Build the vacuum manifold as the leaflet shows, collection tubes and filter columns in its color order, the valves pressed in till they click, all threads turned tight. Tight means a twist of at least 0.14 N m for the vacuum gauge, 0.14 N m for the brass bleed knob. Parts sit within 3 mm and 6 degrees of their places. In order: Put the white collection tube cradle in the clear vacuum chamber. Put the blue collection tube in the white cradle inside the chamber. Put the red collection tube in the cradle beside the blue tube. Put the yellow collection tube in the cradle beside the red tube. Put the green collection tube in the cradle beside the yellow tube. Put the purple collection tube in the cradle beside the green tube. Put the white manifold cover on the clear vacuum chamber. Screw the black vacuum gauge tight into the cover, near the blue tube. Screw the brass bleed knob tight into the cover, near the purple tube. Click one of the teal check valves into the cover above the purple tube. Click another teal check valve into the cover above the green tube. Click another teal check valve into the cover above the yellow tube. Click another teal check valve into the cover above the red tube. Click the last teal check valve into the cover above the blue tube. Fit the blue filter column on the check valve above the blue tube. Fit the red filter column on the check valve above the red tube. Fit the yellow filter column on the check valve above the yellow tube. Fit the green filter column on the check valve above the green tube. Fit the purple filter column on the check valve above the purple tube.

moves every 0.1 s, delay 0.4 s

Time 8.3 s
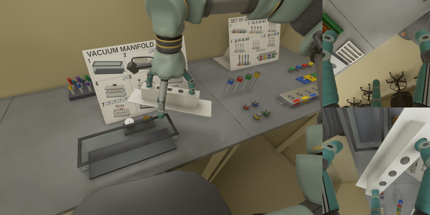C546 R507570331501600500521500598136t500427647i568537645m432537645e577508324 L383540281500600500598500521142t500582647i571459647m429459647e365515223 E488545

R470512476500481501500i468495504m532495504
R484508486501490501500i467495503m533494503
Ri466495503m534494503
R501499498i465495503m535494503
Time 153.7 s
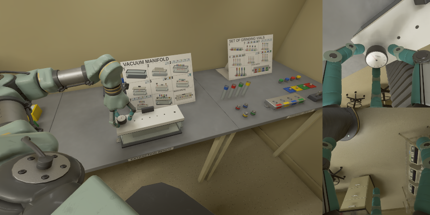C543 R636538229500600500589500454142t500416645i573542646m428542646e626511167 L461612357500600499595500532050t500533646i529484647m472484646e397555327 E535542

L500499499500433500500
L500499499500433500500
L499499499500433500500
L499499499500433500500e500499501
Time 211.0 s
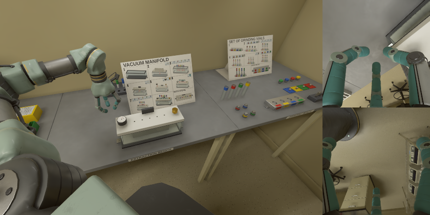C543 R636538229500600500589500454142t500416645i573542646m428542646e627512167 L438610374500600500599500515030t500523647i520488646m480489646e390551319 E535542

L440507497500456501500
L448506498500462501500
L460505498500471501500
L477502499500483501500
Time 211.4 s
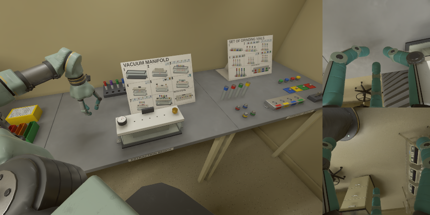C543 R637539229500600500589500454142t500416645i573542646m428542646e627512167 L419612373500600500579500561030t500523647i520488646m480489646e385555312 E535542

hold
hold
hold
hold
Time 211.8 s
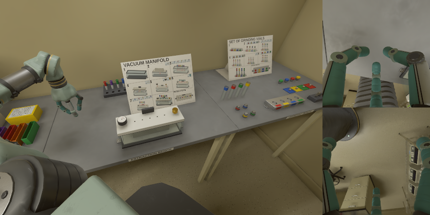C543 R637538229501600500589500454142t500416645i573542646m428542646e627512167 L400615373500600499541500591030t500523647i520488646m480489646e382558305 E535542

hold
hold
hold
L501498498
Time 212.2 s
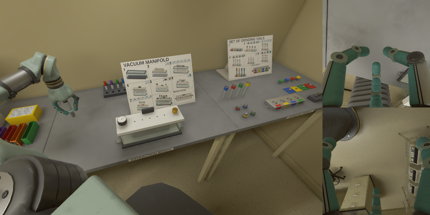C543 R637539229500600500589500454142t500416645i573542646m428542646e627512167 L397616373500600499535501594030t500523647i520488646m480489646e381558305 E535542

hold
hold
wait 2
B500506495
B499516486
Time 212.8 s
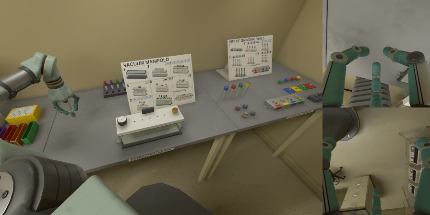C543 R637538229501600500589500454142t500416645i573542646m428542646e627512167 L397615373499600499536501593030t500523647i520488646m480489646e381558305 E535542

B499528475
B499538466
B499547459
B499554453
B500559448
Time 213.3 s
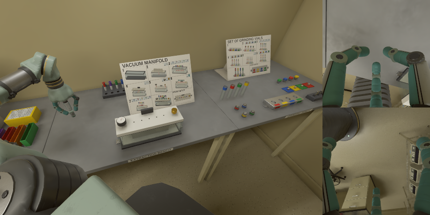C543 R636539229500600500589500454142t500416645i573542645m428542646e625512168 L397615373499600500536501593030t500523647i520488646m480489646e379558306 E535542

B500561446
B500560446
B500557449
B500553453
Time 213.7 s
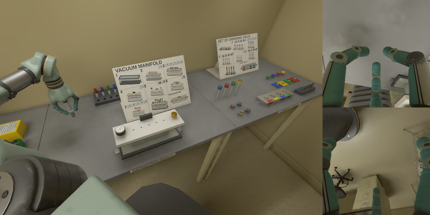C543 R636538229501600500589500454142t500416645i573542646m428542646e627512168 L397615373500600499536501593030t500523647i520488646m480489646e381558306 E535542

L501498498 B499546459
B499536467
B499526477
B499514488
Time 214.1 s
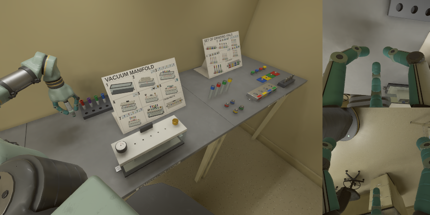C543 R637538229501600500589500454142t500416645i573542646m428542646e628512167 L398616373500600499536501593030t500523647i520488646m480489646e382558305 E535542

hold
hold
hold
hold
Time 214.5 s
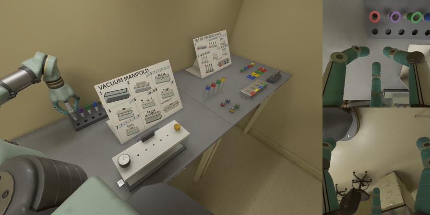C543 R637538229501600500589499454142t500416645i573542646m428542646e629512166 L399616373500600499536501593030t500523647i520488646m480489646e383558304 E535542

hold
hold
hold
hold
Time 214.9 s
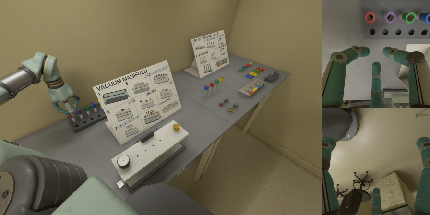C543 R637539229500600500589500454142t500416645i573542646m428542646e627512167 L398615373499600500536501593030t500523647i520488646m480489646e381558305 E535542

hold
L503507501
L503518503
L503527505
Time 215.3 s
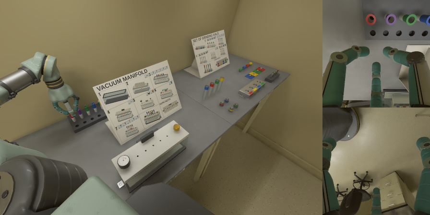C543 R637538229501600500589499454142t500416645i573542645m428542646e628512167 L398616373500600499536501593030t500523647i520488646m480489646e382558305 E535542

L503531504
L502532502501501500500
L501531499
L500528498
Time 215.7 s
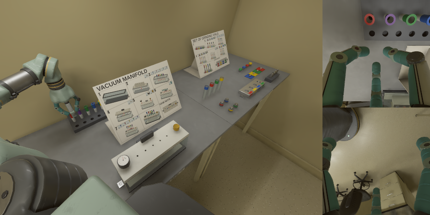C543 R637539229500600500589500454142t500416645i573542646m428542646e627512167 L398620374499600499536501593030t500523647i520488646m480489646e382558307 E535542

L500523498
L500514499
L500506499
hold
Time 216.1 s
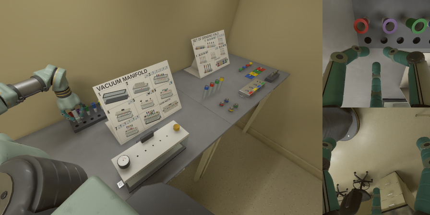C543 R637538229501600500589500454142t500416645i573542646m428542646e627512167 L399630375499600500537501593030t500523647i520488646m480489646e383558308 E535542

hold
hold
hold
hold
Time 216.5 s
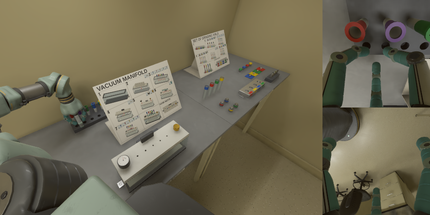C543 R637538229501600500589500454142t500416645i573542646m428542646e627512167 L399637375499600500536501593030t500523647i520488646m480489646e384558309 E535542

L500499499
L500502499
L499504499
L499505499
L499505499
L500506499501499499500
L500505499
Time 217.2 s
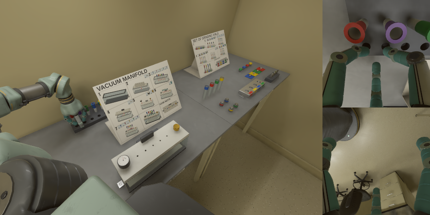C543 R637539229501600500589500454142t500416645i573542646m428542646e627512167 L399638375499600500537500593030t500523647i520488646m480489646e384558309 E535542

L500503497
L499501495e499497499
L499499493e498495498
L499499492
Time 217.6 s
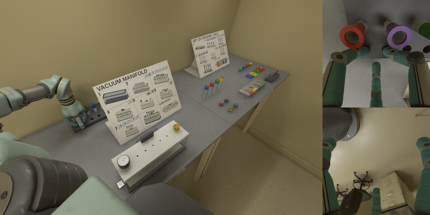C543 R637539229501600500589500454142t500416645i573542646m428542646e627512167 L399640375500600500536500593030t500523647i520488646m480489646e384558310 E535542

L499499491
L499499491
L499498492i500498501
L499499492
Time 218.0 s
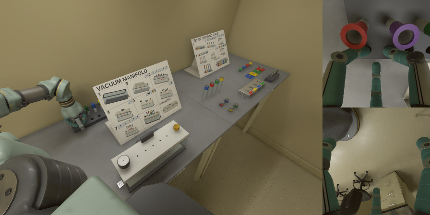C543 R637538229501600500589500454142t500416645i573542646m428542646e627512167 L398641374500600501536499593030t500523647i520490646m480489646e384558309 E535542

L499499492t500499500
L498499492
L498499492i501497501
L499499492
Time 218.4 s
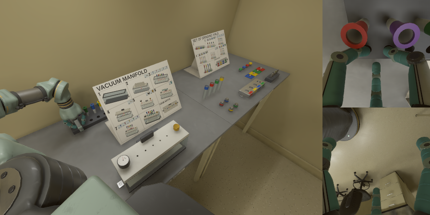C543 R637538229501600500589500454142t500416645i573542646m428542646e627512167 L398641372500600501536499593030t500524647i520490646m480489646e382558307 E535542

L499499492
L499499492
L499499492
L499499493i501497500
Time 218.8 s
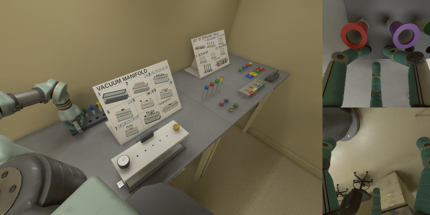C543 R637538229501600500589500454142t500416645i573542646m428542646e627512167 L397641369500600501536499593029t500523647i519489647m480489646e381558304 E535542

L499499494
Lt500499499i502497500
Li502497501
Li502497501
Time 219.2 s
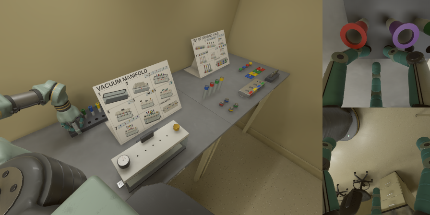C543 R637538229501600500589500454142t500416645i573542645m428542646e627512167 L397641367500600501536499593029t500523647i519489647m480489646e380558302 E535542

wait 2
L500486499
L500471499
L500453499t500500501
L502444501500502500500t500497501i497503500m503502500e498493497
L511449510499510500500t500496501i496504500m504502500
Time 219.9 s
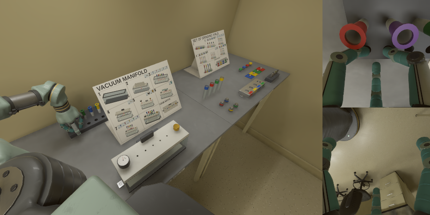C543 R637538229501600500589500454142t500416645i573542646m428542646e627512167 L397641366500600501536499593029t500523646i520488646m480489646e380558301 E535542

L522461522499520500500i495504500
L532481535499531500500t500496498i495504498m505503498
L535496545500538500500t500500499i498501499m501500500
L528505553500542500500
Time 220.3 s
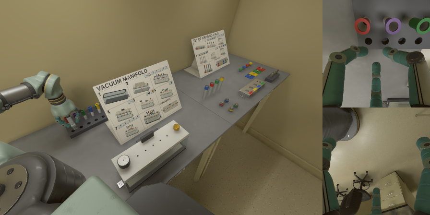C543 R637538229501600500589500454142t500416645i573542645m428542646e627512167 L397628366500600501536499593030t500522647i521486647m480489646e378556299 E535542

L518507558501544500500t500501501i501500501
L506506559501543500500
L497505557501541500500
L492504549501534500500
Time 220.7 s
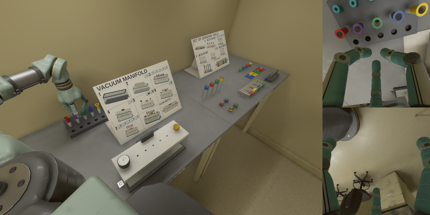C543 R637539229501600500589500454142t500416645i573542646m428542646e627512168 L406619377501600500564500577019t500517646i515491646m485491646e384553311 E535542

L491503539501527500500
L494501523501517500500
hold
L499498501
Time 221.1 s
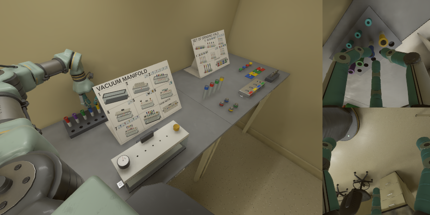C543 R636539229501600500589500454142t500416645i573542646m428542646e627512167 L410622398501600499594499535021t500518647i516491647m484491646e399551329 E535542

hold
hold
hold
hold
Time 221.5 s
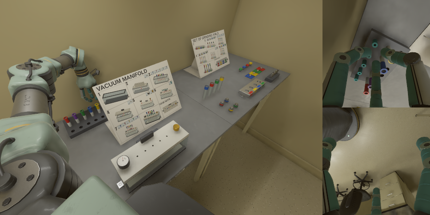C543 R636539229501600500589500454142t500416645i573542646m428542646e627512166 L408623408501600499599499510021t500518647i516491647m484491646e411552339 E535542

L500503499
L499509498
L499517498
L500522498
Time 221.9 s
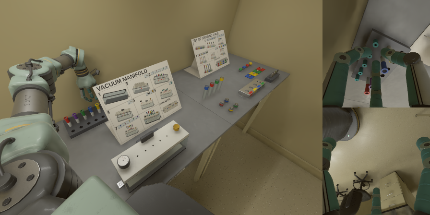C543 R636538229501600500589500454142t500416645i573542646m428542646e627512167 L408623409501600500600499510021t500518647i516491647m484491646e411552339 E535542

L500526498500500501500
L500526498
L500522499501500501500
L500515499
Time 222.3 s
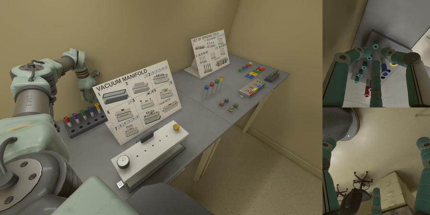C543 R636539229501600500589500454142t500416645i573542646m428542646e627512167 L408627409501600500600499510021t500518647i516491647m484491646e413555340 E535542

L500507498
L500502498
L500499498
Lt500496500i496502500m503502500
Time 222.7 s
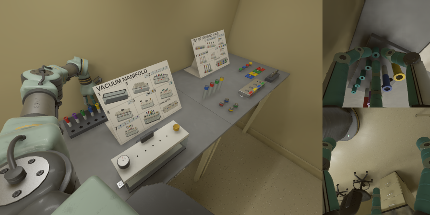C543 R636538229501600500589500454142t500416645i573542645m428542646e627512167 L408636408500600499600500510021t500518647i516491647m484491646e414558341 E535542

Lt500495500i495503500m504503500
Lt500495500i495503500
Lt500495500i495503500m504503500
Lt500499500i498501499m501501500
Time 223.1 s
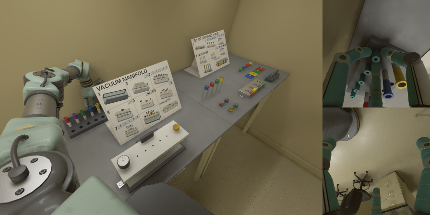C543 R636538229501600500589500454142t500416645i573542646m428542646e627512167 L408638408500600500600500510021t500518647i516491647m484491646e415560341 E535542

Lt500495498i493504496m506503497
Lt500492495i488507492m511506493
Lt500489494i486508491m514508491
hold
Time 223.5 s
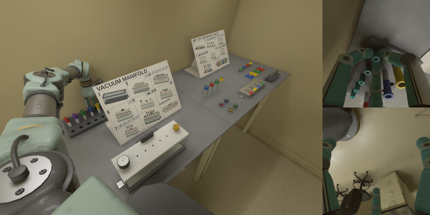C543 R636539229501600500589500454142t500416645i573542646m428542646e627512167 L408638409500600500600500510013t500514647i513493648m487493647e415560341 E535542

Li487507493m513507493
hold
hold
L500485498
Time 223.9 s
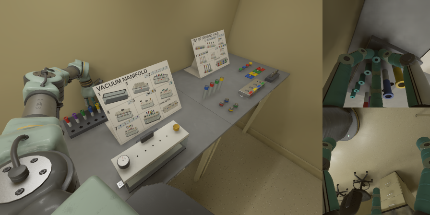C543 R636539229501600500589500454142t500416645i573542646m428542646e627512167 L408638408500600500600500510010t500513646i511494646m488494646e415560341 E535542

L500470497
L497452493
L496442487
L493437481
